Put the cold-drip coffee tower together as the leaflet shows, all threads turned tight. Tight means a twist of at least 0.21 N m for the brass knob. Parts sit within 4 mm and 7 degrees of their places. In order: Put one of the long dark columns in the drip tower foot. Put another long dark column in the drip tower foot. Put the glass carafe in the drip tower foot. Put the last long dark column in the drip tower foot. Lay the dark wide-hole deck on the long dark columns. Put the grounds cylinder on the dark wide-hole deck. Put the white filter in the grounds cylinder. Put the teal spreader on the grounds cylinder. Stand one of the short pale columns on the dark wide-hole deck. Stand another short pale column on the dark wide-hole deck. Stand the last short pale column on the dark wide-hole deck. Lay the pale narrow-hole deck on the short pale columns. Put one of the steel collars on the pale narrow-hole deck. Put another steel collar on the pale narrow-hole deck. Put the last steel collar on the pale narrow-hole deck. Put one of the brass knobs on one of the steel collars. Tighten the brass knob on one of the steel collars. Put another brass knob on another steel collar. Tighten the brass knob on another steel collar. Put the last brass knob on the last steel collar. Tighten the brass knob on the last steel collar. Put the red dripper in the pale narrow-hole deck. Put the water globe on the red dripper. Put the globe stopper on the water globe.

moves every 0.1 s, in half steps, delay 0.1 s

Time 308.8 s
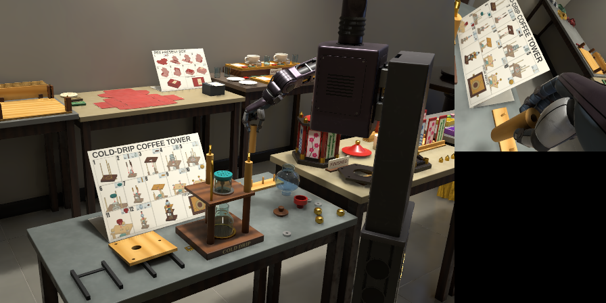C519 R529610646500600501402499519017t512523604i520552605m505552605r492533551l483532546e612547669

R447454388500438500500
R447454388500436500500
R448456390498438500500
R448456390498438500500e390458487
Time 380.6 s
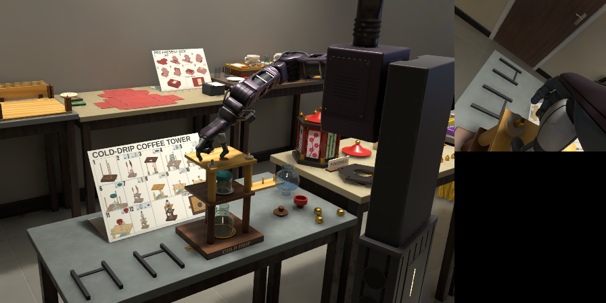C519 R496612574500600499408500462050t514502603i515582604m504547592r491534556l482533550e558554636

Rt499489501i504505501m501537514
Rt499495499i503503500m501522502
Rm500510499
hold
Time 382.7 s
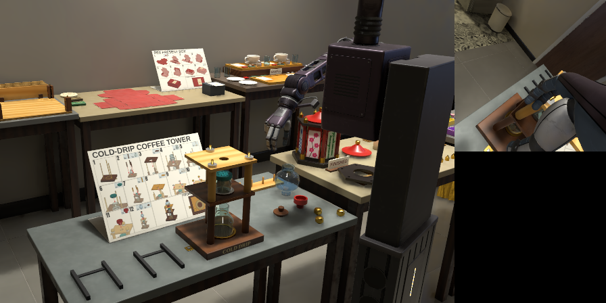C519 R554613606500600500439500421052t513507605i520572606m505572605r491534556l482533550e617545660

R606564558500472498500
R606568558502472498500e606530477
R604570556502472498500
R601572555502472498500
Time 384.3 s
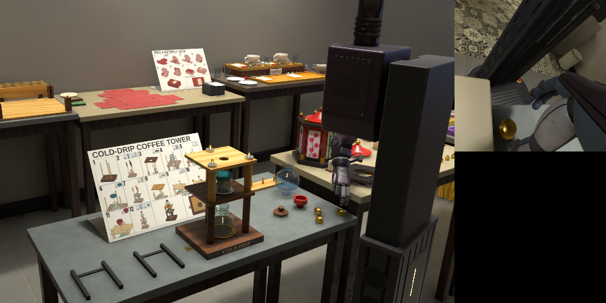C519 R615674640500600500491500400052t513507605i520572606m505572605r491534556l482533550e638570652

hold
R498498498
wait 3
R498498498
hold
R498498498
hold
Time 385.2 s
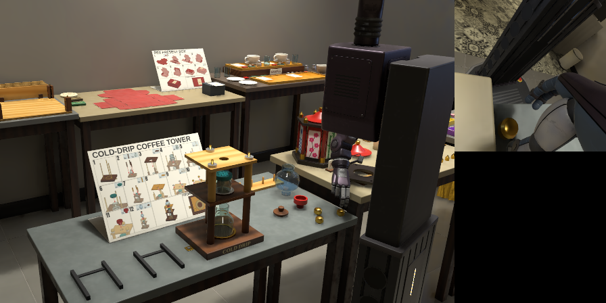C519 R615674640500600501490501400052t513507605i520572606m505572605r491534556l482533550e638570652

hold
R498524498t500503500i500496500m500495500
R498550498
R497558496t500503500i500496500m500495500
R499548496t500504500i500495500m500495500
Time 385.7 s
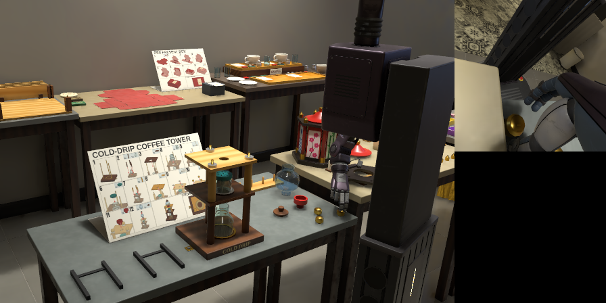C519 R614680640500600501490501400046t513509605i520569606m505568605r491534556l482533550e635574651

R499528496i500495500m500495500
R500510498t500504500i500495500m500495500
Rt500504500i500494500m500495500
Rt500504500i500494500m500495500
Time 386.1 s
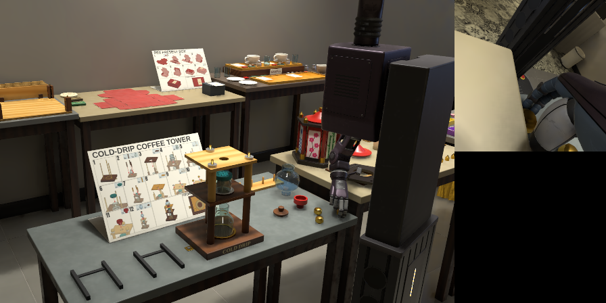C519 R614685640500600501490501400035t513514605i520562606m505561606r491534556l482533550e632580649

Rt500505500i500494500m500494500
Rt499505500i500494500m500494500
Rt499506500i500494500m500494500
Rt500501500m500497500
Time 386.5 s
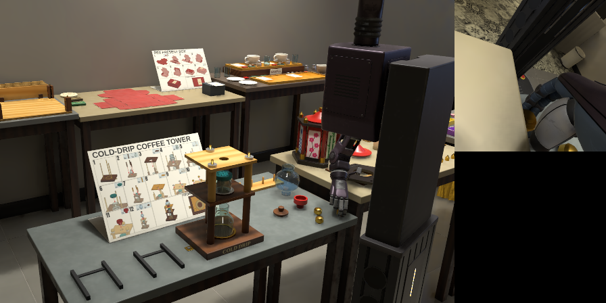C519 R614685640500600501490501400025t512518605i520555606m505555606r491534556l482533550e632580649

Rt501506499i499498499m500498499
Rt501512497i499497498m500496498r500500498l500500498
Rt501514496i499496498
Rt501514497i499493499m500494498r500500497
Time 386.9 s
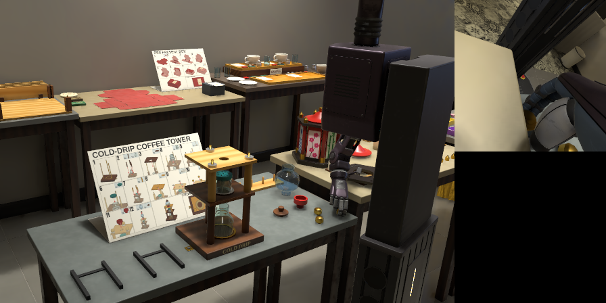C519 R614685640500600501490501400023t513520605i520555605m505555606r491534554l482533549e632580649

Rt501512497m500493497l501500498
R498484498i499492498r500500498
R495456497i499493498r500500498l501500498
R479424494
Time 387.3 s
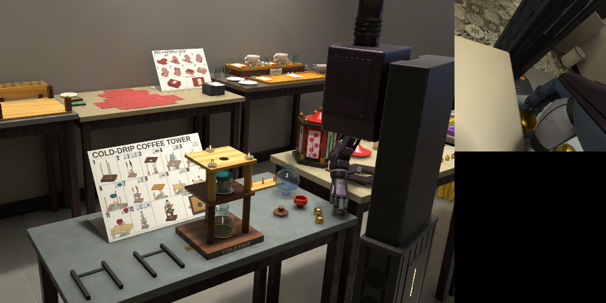C519 R614682640500600501490501400022t513519604i520554606m505554605r492534552l483533547e634576650

R453402486500502500500i499494498r500500498l500500498
R427392479
R412396475498504498500r500500498l500500498
R402404473498504498500
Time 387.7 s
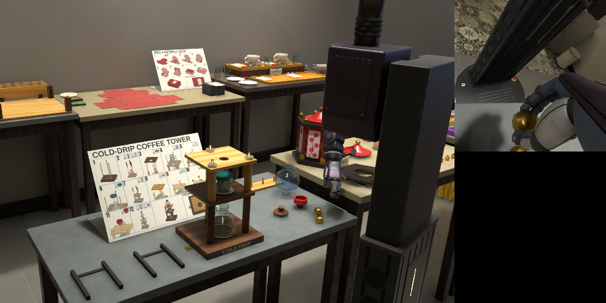C519 R601661637500600501489501401022t513519604i520554605m505554605r492533550l482533545e638563654

R395410470498504500500e473466517
R393414469500504500500r500501499l500501499
R390416467500506500500
R388420467
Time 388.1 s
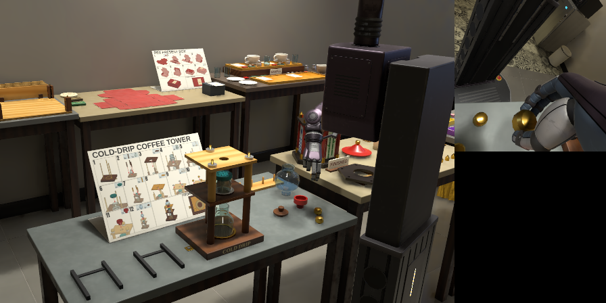C519 R583646632500600501487501401022t513519604i520554605m505554605r492534548l482534543e633559656

R388424467498504500500
R384424466498506500500r500501499l500501500e419480513
R384426466e410478508
R384430466500506500500e405474503
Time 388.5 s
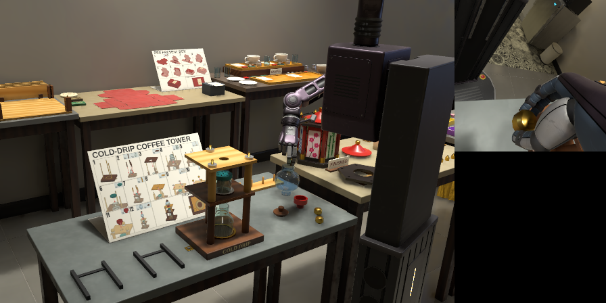C519 R560630625500600500483501401022t513519604i520554605m505554605r492535548l482535543e619555659

R384432466500506500500
R384434466498506500500
R380434465498504500500
R379436463500504500500e398472474
